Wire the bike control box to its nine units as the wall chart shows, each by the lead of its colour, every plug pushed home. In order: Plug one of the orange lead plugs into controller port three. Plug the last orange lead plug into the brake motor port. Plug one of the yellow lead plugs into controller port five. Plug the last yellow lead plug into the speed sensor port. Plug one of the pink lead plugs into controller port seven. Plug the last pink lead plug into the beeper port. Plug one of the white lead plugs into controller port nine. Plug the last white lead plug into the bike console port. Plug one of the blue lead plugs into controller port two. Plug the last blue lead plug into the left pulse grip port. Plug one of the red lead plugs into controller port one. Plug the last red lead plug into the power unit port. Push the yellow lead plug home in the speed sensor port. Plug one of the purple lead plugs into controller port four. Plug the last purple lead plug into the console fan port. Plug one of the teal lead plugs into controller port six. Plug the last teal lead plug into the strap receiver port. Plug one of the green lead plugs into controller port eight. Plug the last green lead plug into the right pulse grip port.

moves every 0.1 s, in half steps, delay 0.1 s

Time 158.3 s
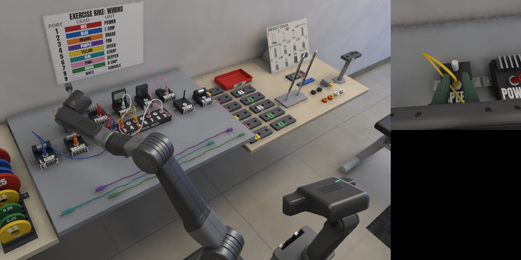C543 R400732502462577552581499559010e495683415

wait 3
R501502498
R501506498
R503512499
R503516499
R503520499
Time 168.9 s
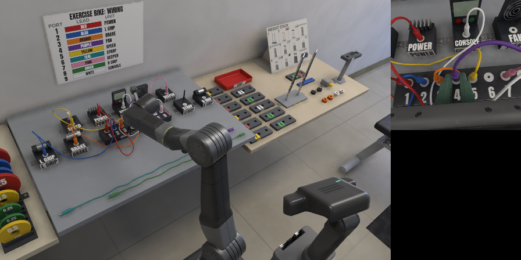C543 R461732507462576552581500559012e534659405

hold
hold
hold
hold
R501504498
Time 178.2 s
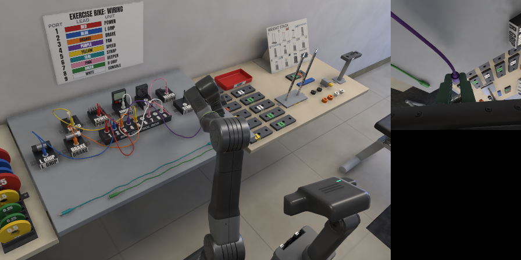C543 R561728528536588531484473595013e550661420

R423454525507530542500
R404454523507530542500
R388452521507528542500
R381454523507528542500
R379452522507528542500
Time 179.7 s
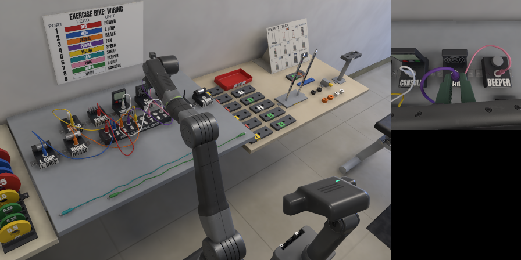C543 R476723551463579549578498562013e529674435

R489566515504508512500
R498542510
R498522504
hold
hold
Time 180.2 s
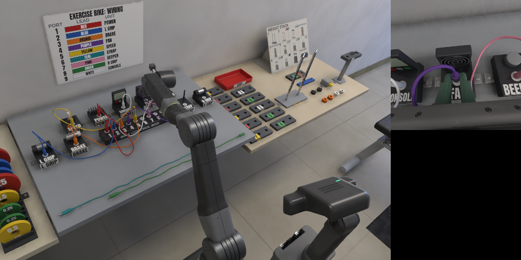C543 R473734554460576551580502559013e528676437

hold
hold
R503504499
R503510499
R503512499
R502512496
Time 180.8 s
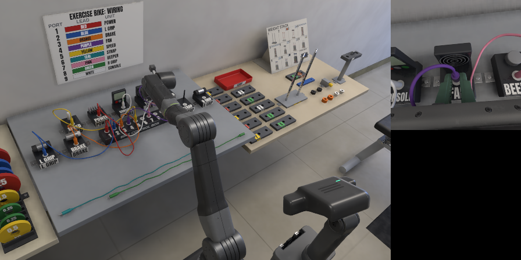C543 R474735554460576551580502559013e528676437

R502512496
R501514498
hold
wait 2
R501512498
R501516498
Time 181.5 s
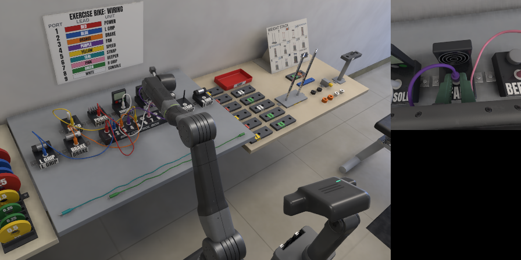C543 R474737554460575552580502559013e528676437

R501520498
R501524498
R501524498
hold
R501508498
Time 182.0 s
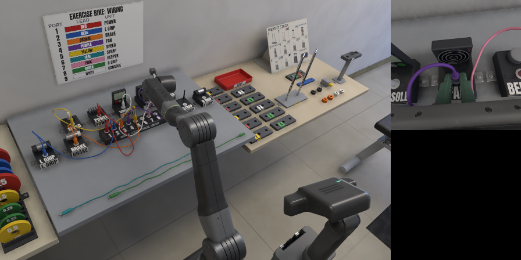C543 R474738554460575553580501560013e528676437

R501498498
R502496496
hold
hold
R503496497500500500510
R503496497500500500508
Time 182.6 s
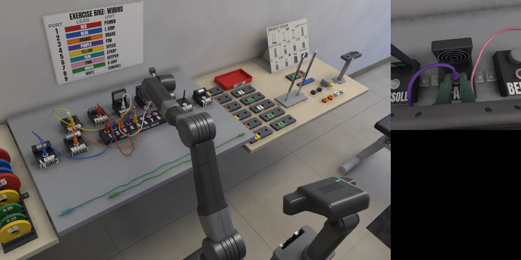C543 R474738554460576552580502559013e528676438

hold
hold
hold
hold
R502494496
R506486491
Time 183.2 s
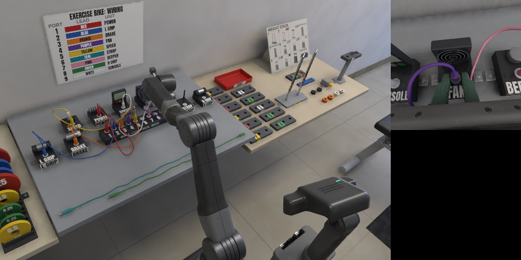C543 R474738554460576551580502559021e528676437

R512472481500498496500
R520456473498492488500
R524440467498486480500
R528428464495478470500
R529426462494474463500
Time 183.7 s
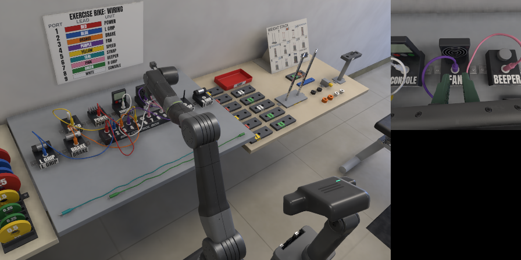C543 R479726548466581547575493566021e531672433

R532428463494472461500
R538442459493470458500
R548466451493470458500
R558492442493470458500
R567510437493470458500
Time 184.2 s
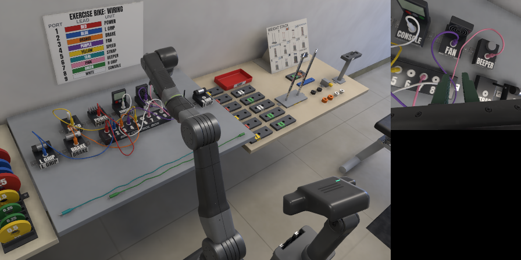C543 R490712536488593536547474584021e530671430

R570520434494470457500
R573522433494470457500
R572522434493470458500
R572522434493472458500
R570522434494472457500
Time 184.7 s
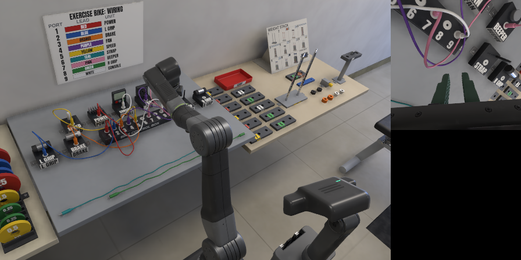C543 R510718518516594531509467594021e537663417

R570520436494470457500
R571522438494470457500
R571524438493470458500
R565532440493470458500
R561542445494470457500
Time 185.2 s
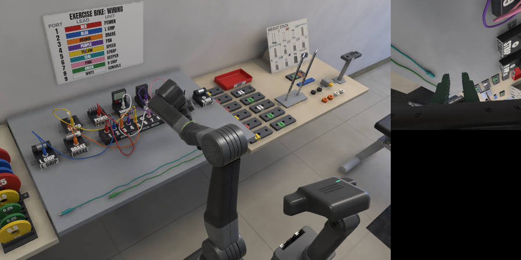C543 R531725500545582536466478592021e546656400

R556550452495470459500
R550552456494472461500
R541544463495478465500
R530530475496484477500
R517518485498490488500
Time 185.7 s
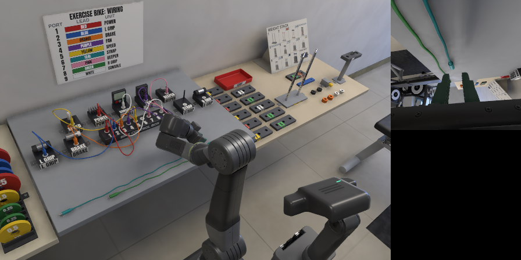C543 R544737489560565546441498581021e549655395

hold
hold
hold
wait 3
R502500501
hold
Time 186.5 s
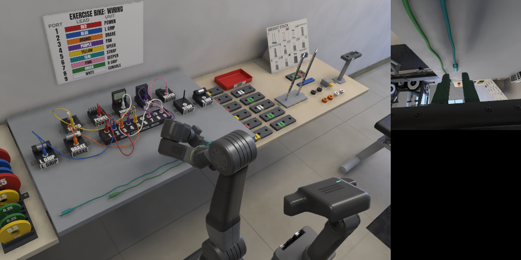C543 R544738489561565546440499580021e549654395

hold
hold
R510504506
R522510515
R531516524
R535520525
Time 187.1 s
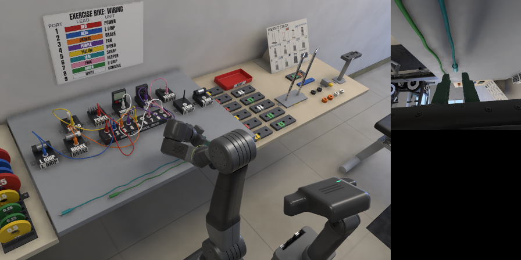C543 R548740491561565546440499580021e549655396

R529522518
R516520509
R507514505501498498500
R504510502
R502506501500500500500
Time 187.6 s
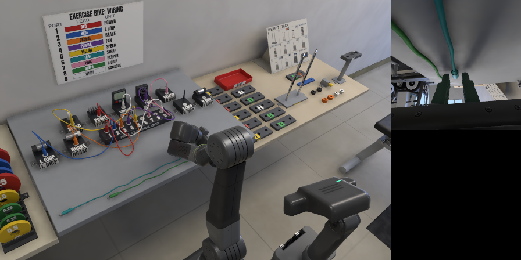C543 R553746495561564547439500579021e548656401

R500502500
hold
R501500498500500500479
hold
hold
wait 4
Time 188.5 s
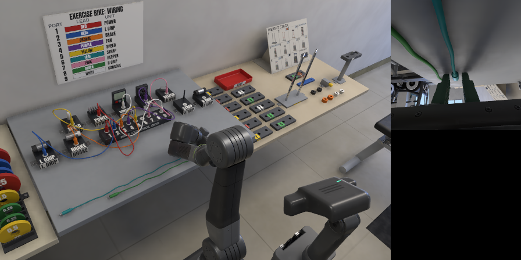C543 R553746495561564546439500580021e548656401

hold
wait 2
R498492499501502503500
R496484500502504505500
R488472504503510514500
R477462508503518525500
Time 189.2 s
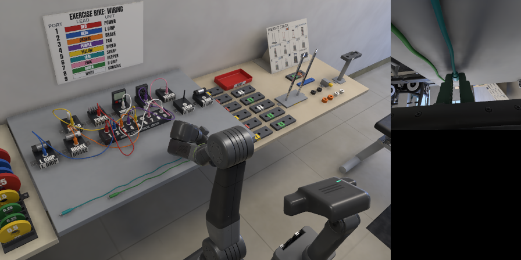C543 R552744496560566546441497581010e549655400

R469458511503524534500
R464456513506528539500
R462454513505530541500
R460454514505530541500
R457454515507530542500
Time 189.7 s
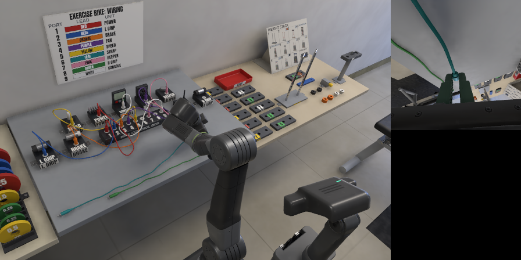C543 R543732499544583535468477592010e550655398

R455454514507528542500
R445456512505528541500
R431458511505530541500
R417460512507530542500
R411460511507530542500
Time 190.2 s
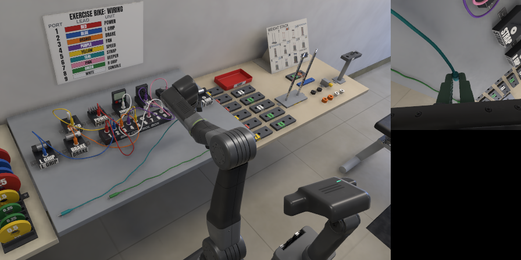C543 R529721503521593531503467594010e550655399

R412458509506530543500
R412458509506530543500
R409458510507530542500
R411462511507528542500
R417480513506528543500
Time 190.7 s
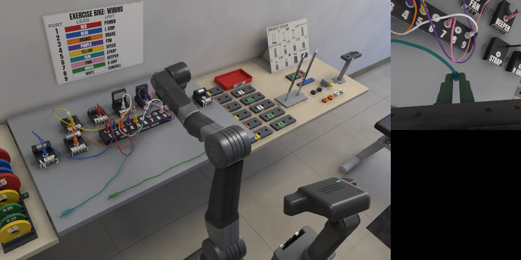C543 R501709506490593536546473584010e546656402

R422506518506530543500
R428544522509530542500
R436574524509530542500
R447582524506526537500
R458576524505520530500
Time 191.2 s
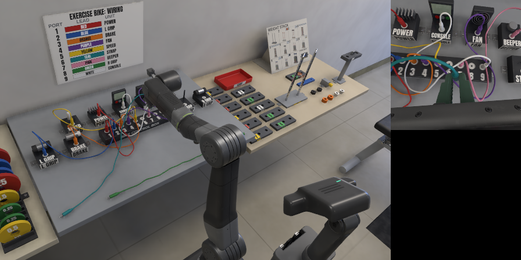C543 R481718512466582547575493565010e542657404

R470558520503512519500
R482540517
R491524511
R495514507502500501500
hold
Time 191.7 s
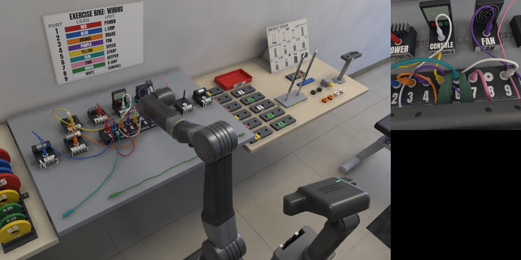C543 R474731517461577551580501559010e538659409

hold
hold
hold
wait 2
R503498499
hold
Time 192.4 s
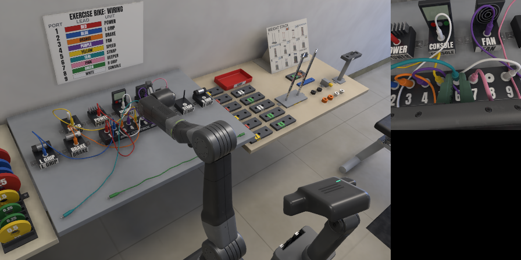C543 R474731517461576552580501559010e538659409

hold
hold
R501504498
R501508498
R501512498
R501514498
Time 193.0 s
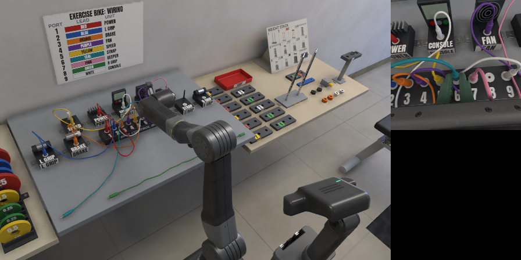C543 R474733517461576552580501559010e538660409

R501512498
R501510498
R501510498
hold
hold
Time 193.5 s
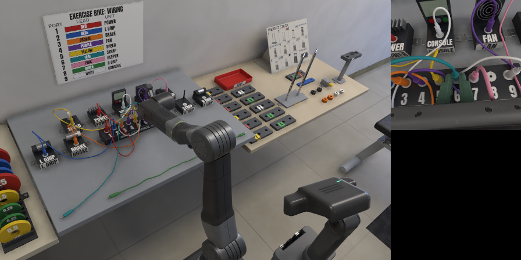C543 R474735517461576552580501559010e538660409

hold
hold
R501510498
R501516498
R501522498
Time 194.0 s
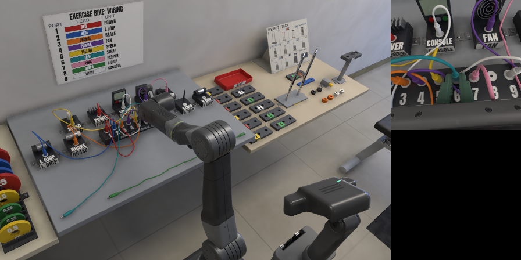C543 R474736517460575553580501559010e538660410

R501524498
R501524498
hold
R501514498
R501504498
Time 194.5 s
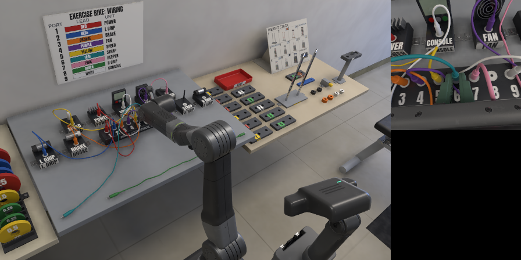C543 R474736517460574553580501559010e538660410

R501502498
hold
hold
R501496498
R501488498
R502478496
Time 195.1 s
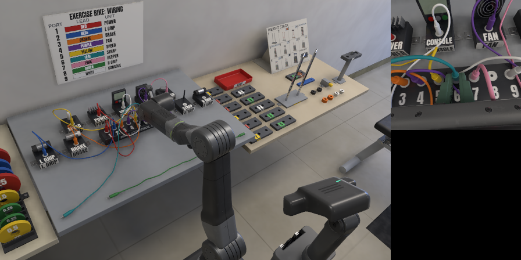C543 R474736517461576552580501559010e537660410

R504472495
R510480496
R514490497
R512498496
R510504497
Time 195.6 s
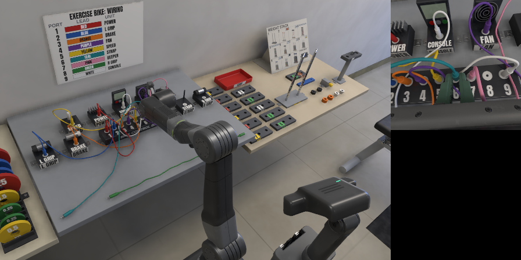C543 R476732517461576552580501559010e539659408

R501506498
R494506500
R488502502
R487500501
R492498499
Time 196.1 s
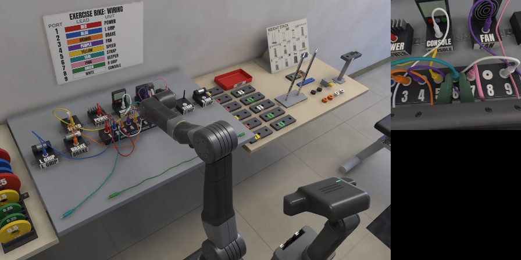C543 R475733517461576552580501559010e538659409

hold
hold
hold
R505494498
R511490494
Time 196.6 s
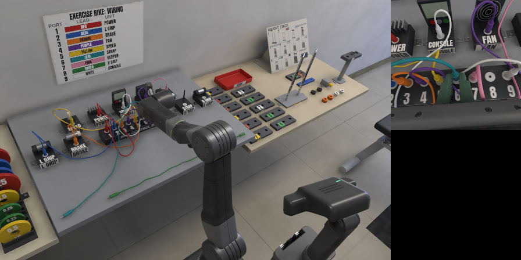C543 R474733517461576552580501559010e538660409

R515492491
R518494488
R517500490
R514502493
R509504495
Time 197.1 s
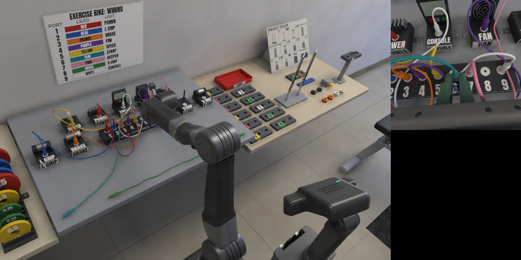C543 R478732515461576552580501560010e541658406

R505506498
hold
hold
hold
R501488498
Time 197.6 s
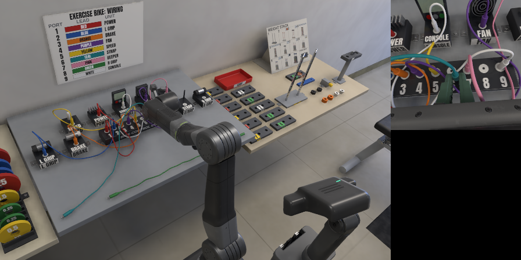C543 R479733515461576552580501559010e541658406

R499478497
R498470499
R495468502
R486474507
R478488511
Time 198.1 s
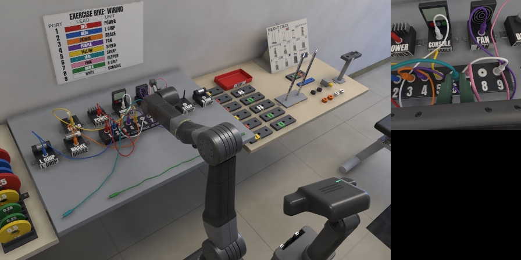C543 R477726516461576552580501559010e541658406

R478504511
R484514508
R492522503
R501522498
R504516495
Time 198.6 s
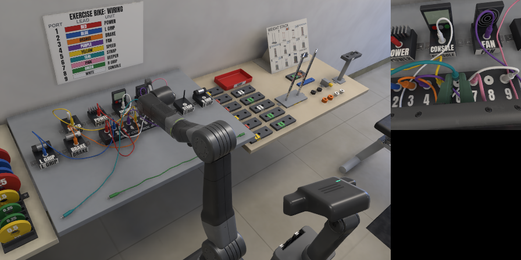C543 R473730518461576552580501559010e538659409

R506508496
R504504495
hold
R501498498
hold
hold
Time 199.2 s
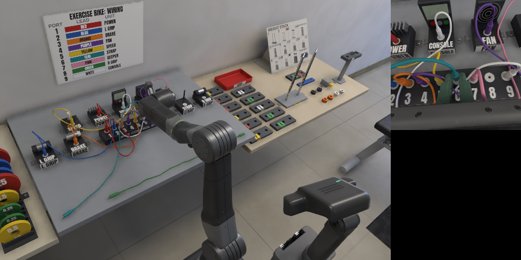C543 R474732517461576552580501559010e538659409

R501502498
R500506500
R502510501
R503512499
R501510498
R501510498
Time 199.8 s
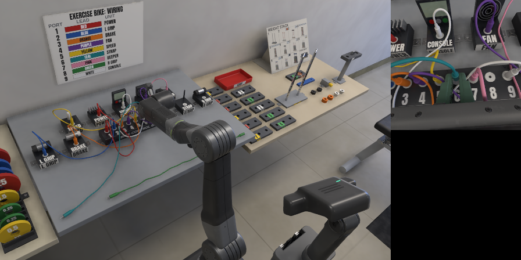C543 R474734517461576552580501559010e538660409

hold
hold
hold
R501514498
R501522498
R501522498
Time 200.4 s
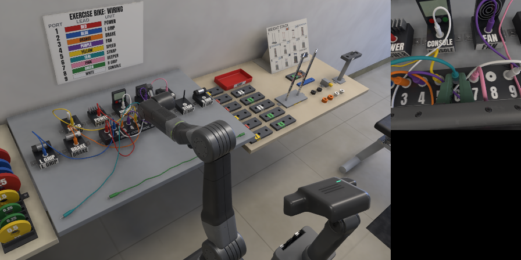C543 R474736517460576552580501559010e538660410

R501524498
R500524500
hold
R501506498
R501496498
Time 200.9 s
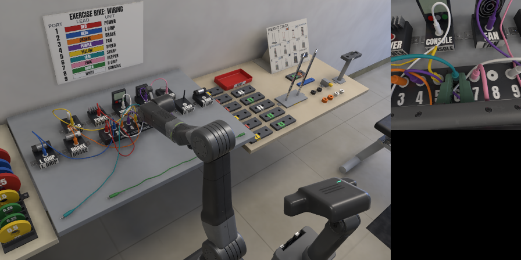C543 R474737517460575553580501560010e537660410

R501494498
hold
hold
R501494498500500500510
R501494498500500500509
hold
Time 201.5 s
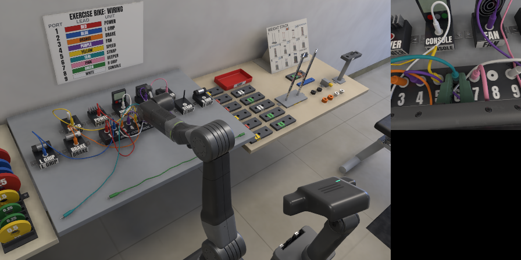C543 R474737517461577551580501559010e537660410

hold
hold
hold
R504496495
R508488490
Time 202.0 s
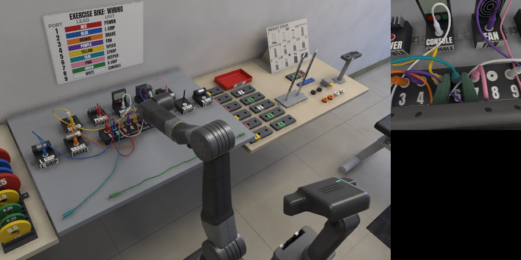C543 R474736517461577551580501559019e537660410

R515472478497502501500
R525452465488508502500
R538434451480514502500
R544422440470520501500
R540422430461524501500
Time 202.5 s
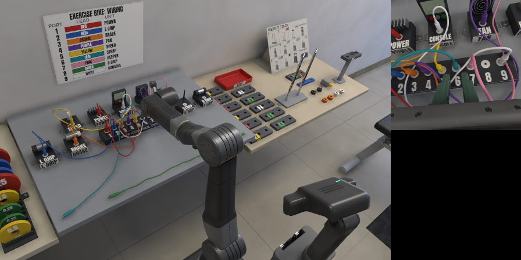C543 R481724508464582545585508552019e545656401

R527432423458524502500
R503456413456526502500
R472486400456526502500
R450508391456526502500
R438518386454526501500
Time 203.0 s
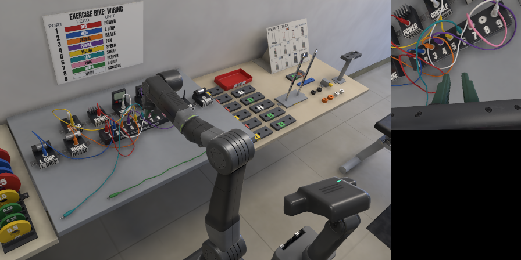C543 R483712487470593521593524527019e548655395

R434520387454528503500
R432520386455528503500
R433520384455526503500
R433520384454526503500
R432518386454526503500
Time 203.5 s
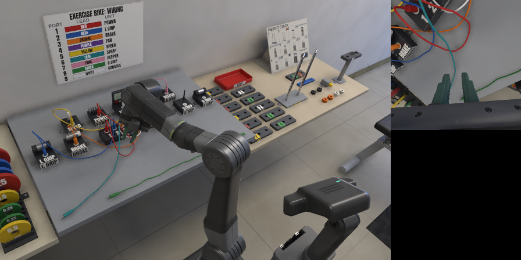C543 R465717456469595489595530490019e545655393

R431518388455526503500
R433518388455528503500
R434522391455528503500
R438530403458524502500
R447542418462522504500
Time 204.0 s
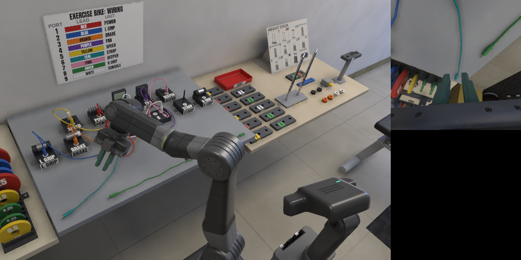C543 R445724423460582458586518453019e540656391

R455550430464522503500
R461554437467522502500
R468548450473518502500
R478532465481512503500
R489518480488506502500
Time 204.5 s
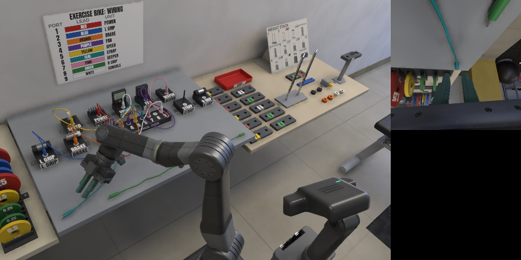C543 R434737406450567445576502435019e534657392

R497508492
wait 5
R502500501
hold
hold
hold
R493502491
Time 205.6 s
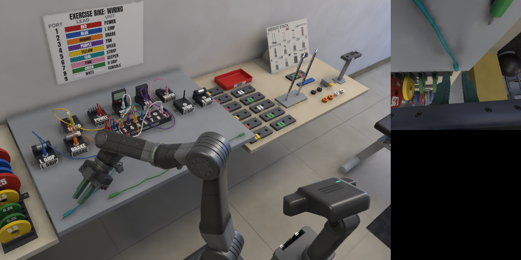C543 R433738404449565443575500433019e533657393

R485508479
R474516468
R471520465
R478522474
R489520485
